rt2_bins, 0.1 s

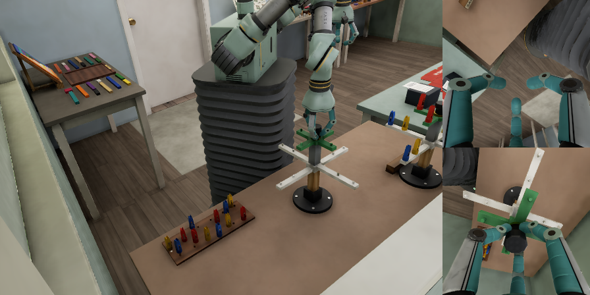R 371 -307 284, 0 -1 -100, 77 -64 0, 19, tips 0 -18 146, 16 5 145, -12 13 146. L 350 178 414, 0 0 -100, -70 -71 0, 38, tips 0 27 132, 23 -13 132, -23 -13 132. Base. Camera 528 -1191 829, -41 72 -55, 90 43 -10

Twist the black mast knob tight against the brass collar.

0 128 128 128 128 128 92 247 128 129 127 127 128 128 128 127 128 128 128 128 128 128 128 188 128 128 128 128 128 128 128 128 128 128 128 128
